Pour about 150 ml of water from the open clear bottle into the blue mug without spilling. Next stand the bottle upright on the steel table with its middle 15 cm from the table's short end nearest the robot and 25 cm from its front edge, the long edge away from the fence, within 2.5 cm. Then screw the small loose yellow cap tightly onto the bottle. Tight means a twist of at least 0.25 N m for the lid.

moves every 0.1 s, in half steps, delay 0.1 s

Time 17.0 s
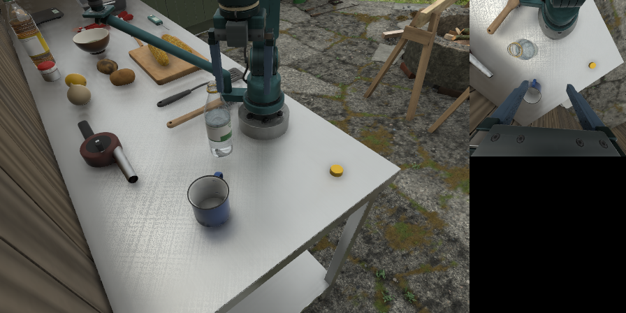C546 R494583373500600500598500481080

hold
R499506501504496501500
R499514504510492504500
R499526507518486507500
R496534510526480508500
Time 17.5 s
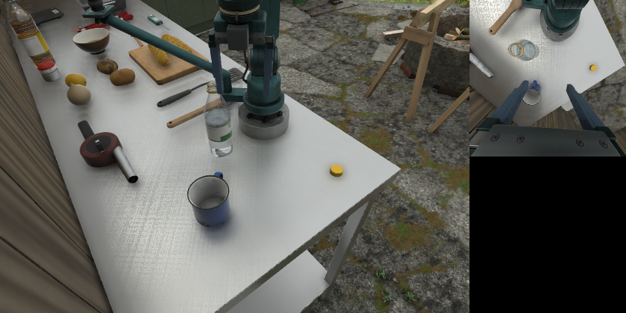C546 R494585373498600503599502484080

R496540513530476509500
R495540514531474511500
R495538514533474512500
R493536516533474512500
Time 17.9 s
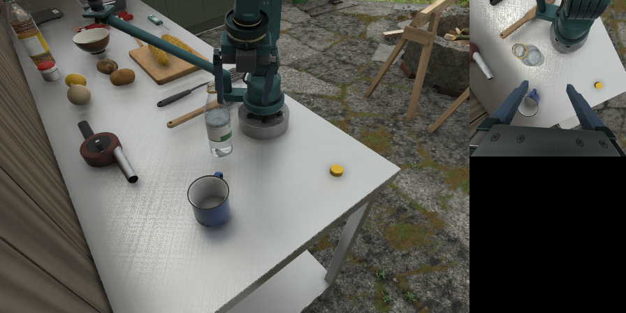C546 R493592375491597521600510500080

R493534516534474511500
R492532514533472512500
R492530514533472512500
R492528514533472512500
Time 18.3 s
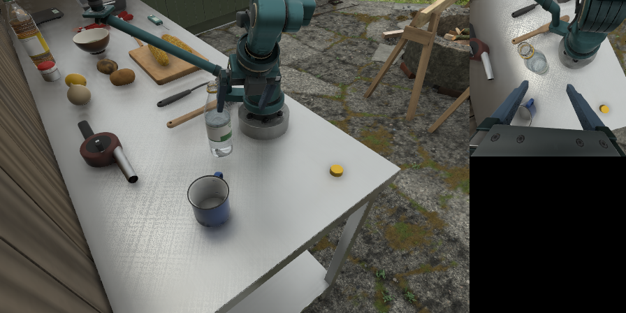C546 R492598378478590538597515519080

R492524514531474511500
R490522513531472511500
R492522511531472511500
R492520511533472512500
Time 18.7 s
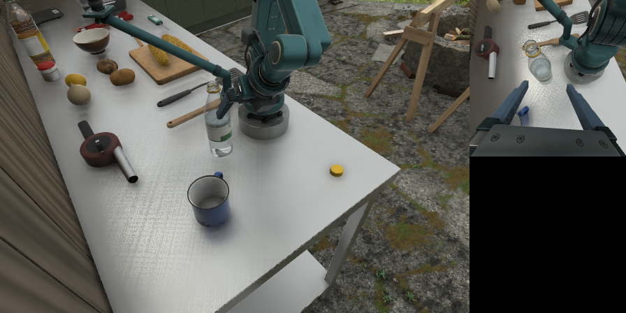C546 R490602381465579551591516539080

R493520510531472511500
R492518509531472511500
R492518509531472511500
R492516509533474512500
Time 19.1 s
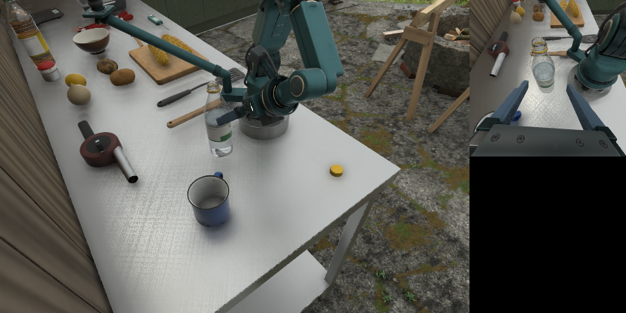C546 R489605382452567557583513555080

R492516506531474511500
R493516504533474509500
R493512504527478507500
R496510504521482507500
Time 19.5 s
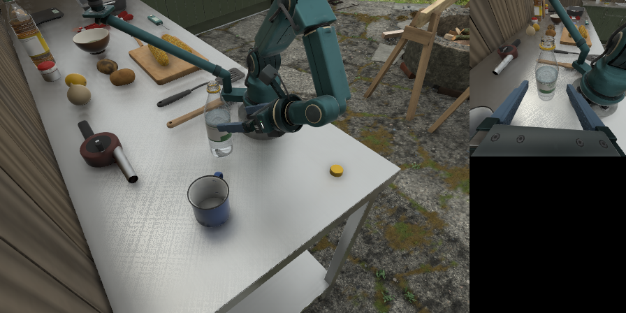C546 R487609383436549560570504571080

R497506503513488504500
hold
hold
R499502501
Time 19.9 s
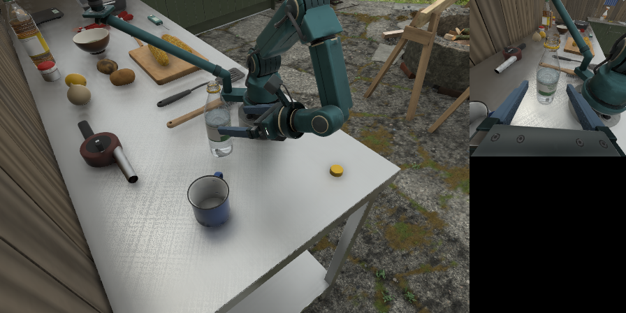C546 R487610384431542559565500576080

R486508509
R469518520
R454526533
R446532542499500501500
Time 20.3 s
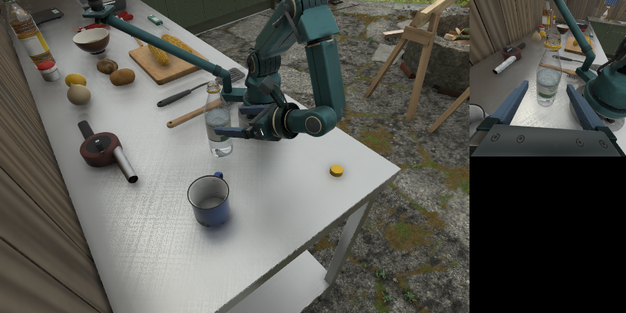C546 R483612386431542559565500576080

R447532543
R453528540
R462524533500500500500
R471518527
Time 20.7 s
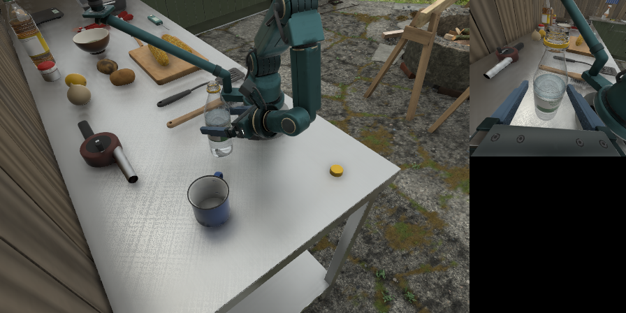C546 R474617394431542559565501576080

R483512517501500499500
hold
hold
R500500500500500500477
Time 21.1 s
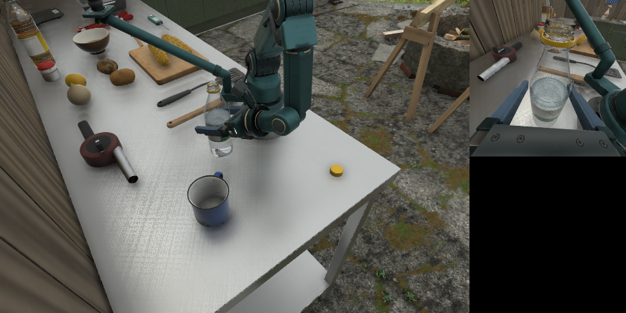C546 R471619397431542559565500576080

hold
hold
hold
hold
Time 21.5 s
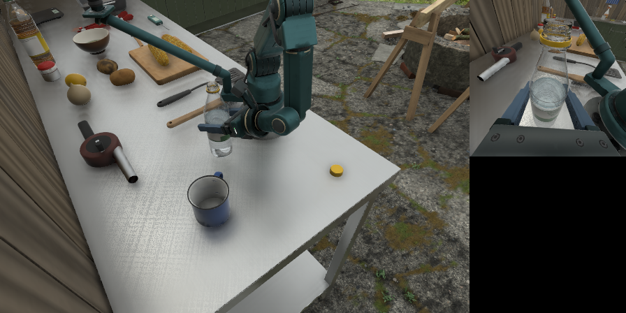C546 R471619397431542559565500576060

hold
R498476493500500500496
R498450487499498501500
R498414487
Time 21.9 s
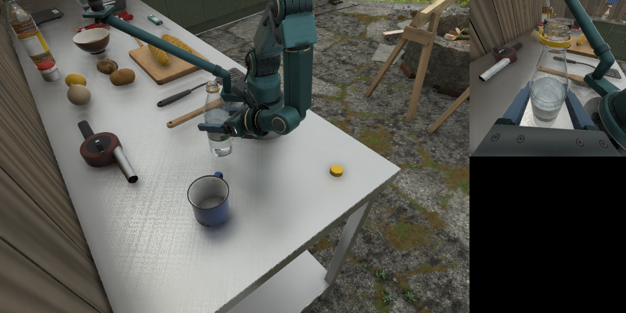C546 R471617396431542559565500576059

R497390486497498503500
R491386472492494506500
R484400451483488509500
R478436423476482513500
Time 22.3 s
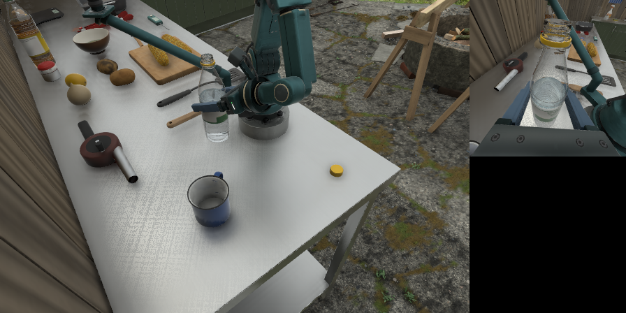C546 R470599392429544555563504577058

R473470401471478516500
R473494387468476519500
R477504380466474518500
R481506376466472515500
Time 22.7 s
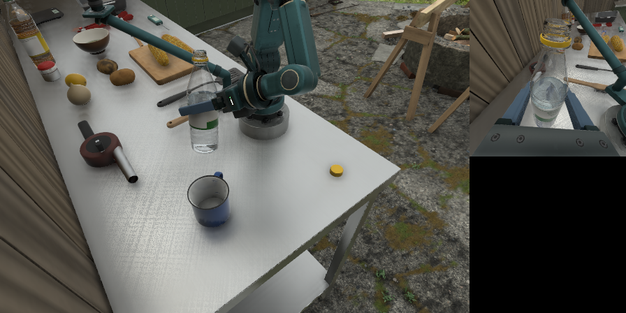C546 R466593375419544538552524582058

R485504374466470512500
R489502373466470512500
R494500371466468512500
R498500370466468512500
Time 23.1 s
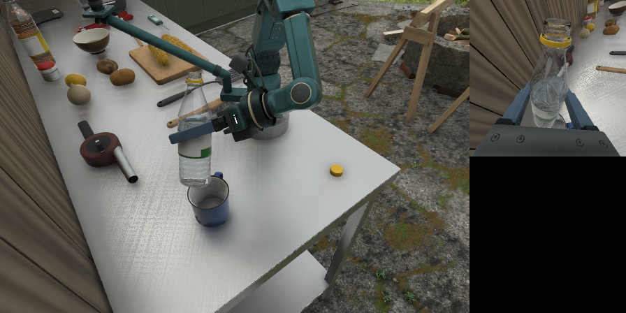C546 R463594356411543517537542583059

R504500370468466510500
R509500370469466509500
R513500371470464508500
R519508377469466509500
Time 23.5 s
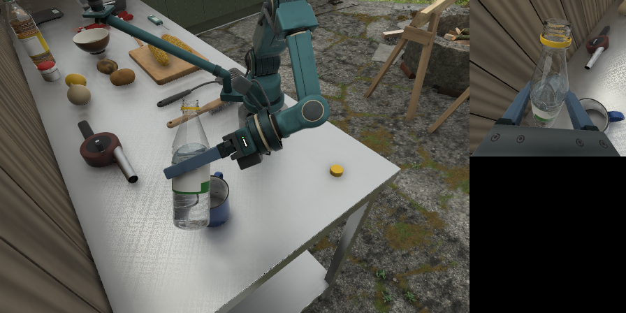C546 R463593330407536489515562577059

R521522387466468509500
R517554411463474509500
R513582438460482506500
R509608470460488501500
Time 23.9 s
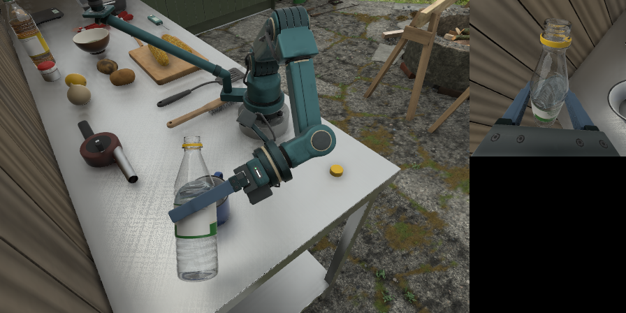C546 R465598311409525466498577564059

R508614494462492496500
R506600508470492493500
R504576513477494492500
R503544508
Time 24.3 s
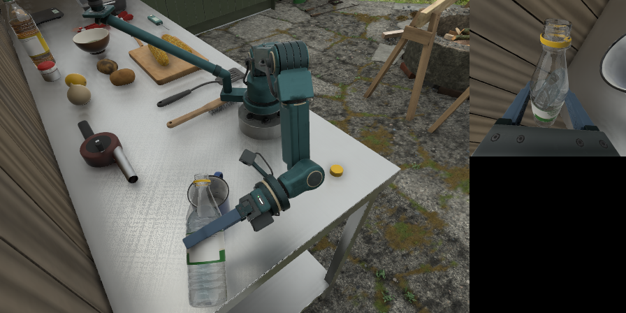C546 R467617310412518457495589545059

hold
hold
hold
hold
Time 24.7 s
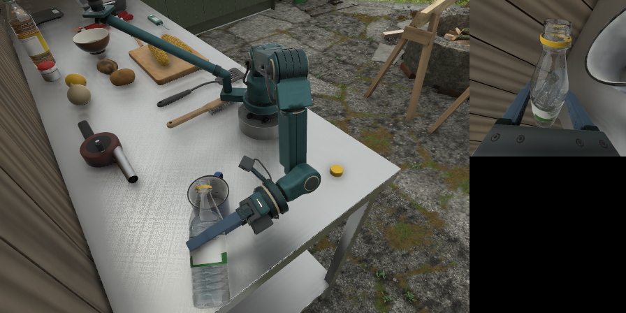C546 R467621311412518455497591542059

R504504499490502499500
R507508498480502500500
R507504496469502498500
R504494496463500498500
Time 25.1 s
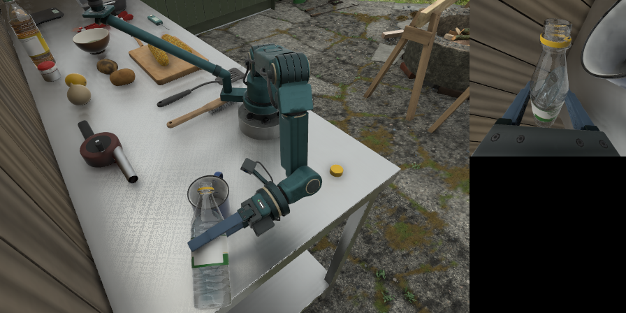C546 R468622310412515455497593536059

R500486494462500496500
R500482497466500498500
R500482497473502496500
R501486499480500497500
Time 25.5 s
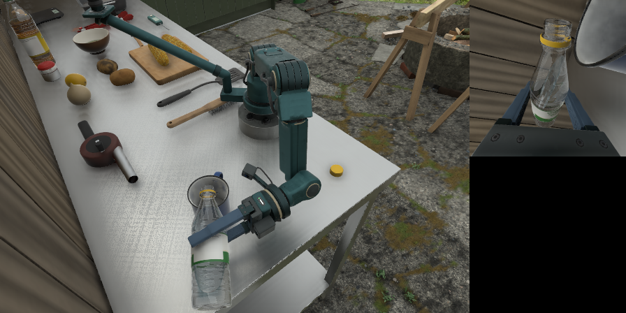C546 R468619310412506453499599515059

R501490499487500499500
R500492500492500500500
R499494501494500500500
R499496501494500500500
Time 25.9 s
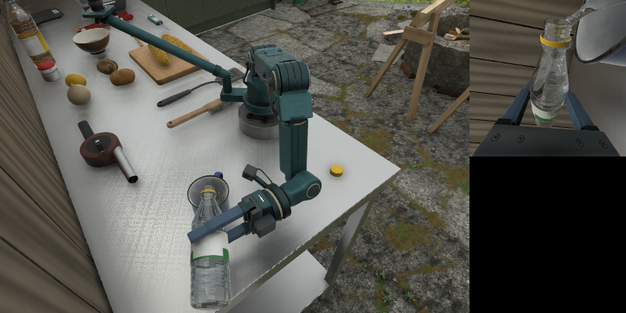C546 R468618309412503453500600507059

hold
R500498500
R500498500497500500500
hold
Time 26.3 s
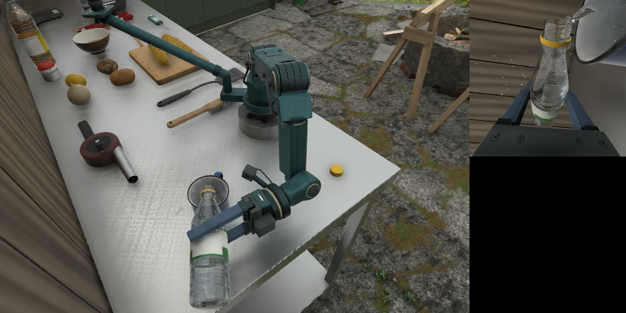C546 R468617310412502453500600505059

R500498500497500500500
hold
R500498500497500500500
R500498500
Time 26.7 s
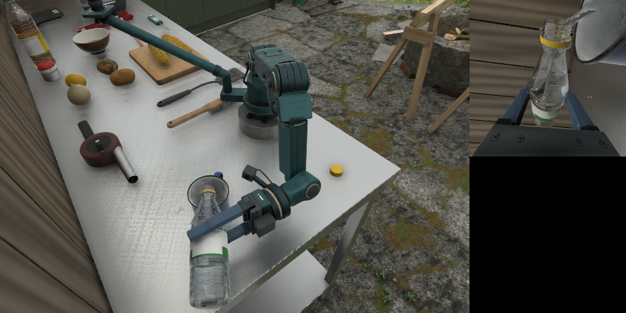C546 R468617310412501452500600503059

R500496500497500500500
hold
hold
R500498500499500499500
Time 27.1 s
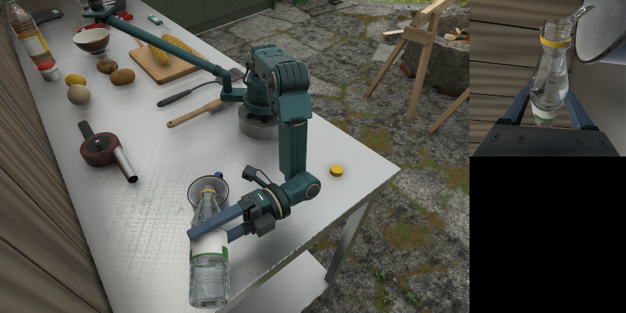C546 R468617310412501452500600502059

R500498500496500499500
hold
R500498500
hold
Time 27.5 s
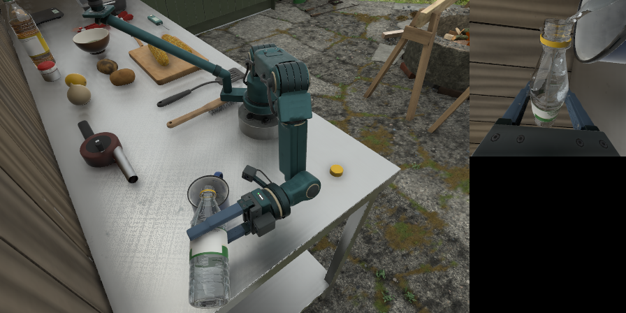C546 R468617310412500452500600501059

R500498500497500500500
R500498500
R500498500
hold
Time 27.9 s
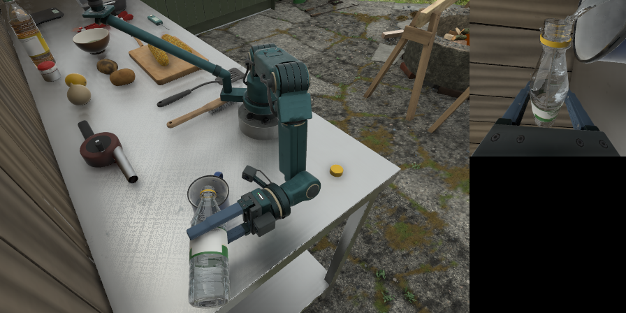C546 R468617310412500452500600499059

R500498500497500500500
R500498500
R500498500
R500496500499500499500
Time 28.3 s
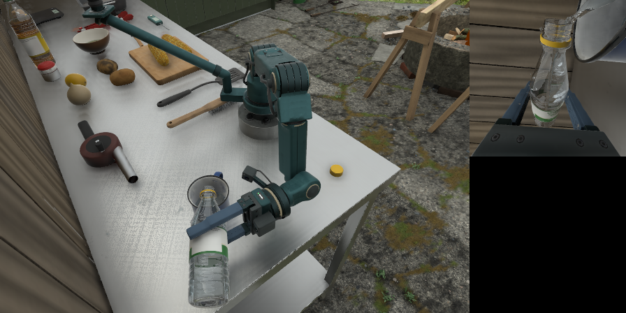C546 R468616310412499452500600498059

hold
R500498500497500500500
hold
R500498500497500500500
